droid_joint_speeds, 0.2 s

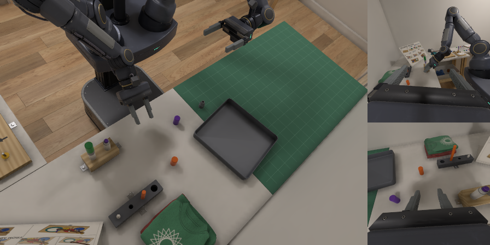R joints 37 27 38 136 37 -44 124, 476 -248 899, 77 -10 -63, -13 -99 0, 44. L joints 9 28 1 95 60 86 44, 457 78 1099, -10 -99 -11, -97 12 -22, 110. Torso joints 475. Base. Camera 816 -561 1726, -25 44 -86, 65 73 18

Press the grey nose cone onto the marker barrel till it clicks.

[-0.52, 0.43, 0.04, -0.07, 0.11, -0.25, -0.18, 0.60, 0.00, 0.00, 0.00, 0.00, 0.00, 0.00, 0.00, 0.00, 0.000, 0.000, 0.000, 0.00]
